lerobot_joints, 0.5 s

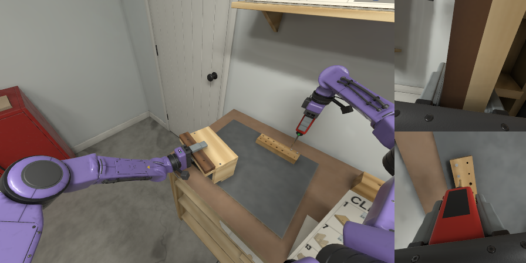R joints 122 68 55 57 -41 -112 -7, 507 -615 209, 0 1 -100, -49 87 1, 46. L joints 99 3 40 80 -97 54 87, 549 -166 145, 26 -97 0, 0 0 -100, 40. Torso joints 785. Base. Head -15 43. Camera 130 -23 656, 70 -19 -68, -27 -96 0
{"right_j1.pos": 121.6, "right_j2.pos": 68.1, "right_j3.pos": 54.6, "right_j4.pos": 57.4, "right_j5.pos": -40.7, "right_j6.pos": -111.7, "right_j7.pos": -7.4, "right_grip.pos": 49, "left_j1.pos": 99.3, "left_j2.pos": 2.8, "left_j3.pos": 40.4, "left_j4.pos": 80.4, "left_j5.pos": -96.6, "left_j6.pos": 54.1, "left_j7.pos": 86.8, "left_grip.pos": 43, "t1.pos": 784.6, "forward.pos": 0.0, "left.pos": 0.0, "turn_left.pos": 0.0, "pan.pos": -15.5, "tilt.pos": 43.0}

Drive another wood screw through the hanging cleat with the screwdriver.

{"right_j1.pos": 121.2, "right_j2.pos": 69.3, "right_j3.pos": 54.3, "right_j4.pos": 58.0, "right_j5.pos": -41.7, "right_j6.pos": -110.4, "right_j7.pos": -8.9, "right_grip.pos": 39, "left_j1.pos": 99.2, "left_j2.pos": 2.8, "left_j3.pos": 40.4, "left_j4.pos": 80.3, "left_j5.pos": -96.6, "left_j6.pos": 54.0, "left_j7.pos": 86.9, "left_grip.pos": 0, "t1.pos": 784.7, "forward.pos": 0.0, "left.pos": 0.0, "turn_left.pos": 0.0, "pan.pos": -15.5, "tilt.pos": 43.0}
